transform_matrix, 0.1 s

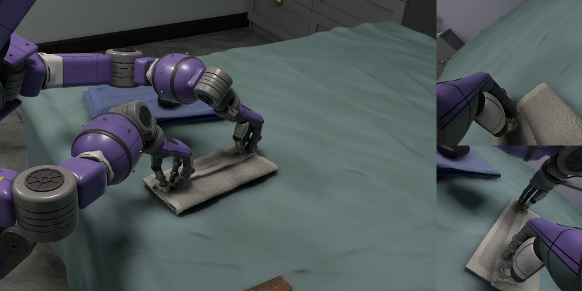R 540 221 26, 0 -1 -100, 61 79 -1, 11, tips 15 32 124, 21 57 126, 3 58 126, -14 58 122. L 679 404 27, 0 0 -100, -61 -79 1, 11, tips 15 -32 124, 21 -57 126, 4 -59 125, -13 -58 122. Camera 875 -737 767, -19 82 -54, 97 26 5
right matrix: -0.791 0.612 -0.003 0.540 0.612 0.791 -0.009 0.221 -0.003 -0.009 -1.000 0.026; gripper: 0.011; thumb: 0.015 0.032 0.124; index: 0.021 0.057 0.126; middle: 0.003 0.058 0.126; ring: -0.014 0.058 0.122
left matrix: 0.792 -0.611 -0.004 0.679 -0.611 -0.792 -0.004 0.404 -0.001 0.006 -1.000 0.027; gripper: 0.011; thumb: 0.015 -0.032 0.124; index: 0.021 -0.057 0.126; middle: 0.004 -0.059 0.125; ring: -0.013 -0.058 0.122

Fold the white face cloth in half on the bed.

right matrix: -0.790 0.613 -0.004 0.538 0.613 0.790 -0.010 0.216 -0.003 -0.010 -1.000 0.026; gripper: 0.034; thumb: 0.015 0.023 0.124; index: 0.020 0.074 0.124; middle: 0.004 0.071 0.125; ring: -0.013 0.067 0.121
left matrix: 0.792 -0.611 -0.004 0.683 -0.611 -0.792 -0.003 0.408 -0.001 0.005 -1.000 0.027; gripper: 0.031; thumb: 0.015 -0.023 0.124; index: 0.021 -0.072 0.125; middle: 0.004 -0.070 0.125; ring: -0.012 -0.066 0.121
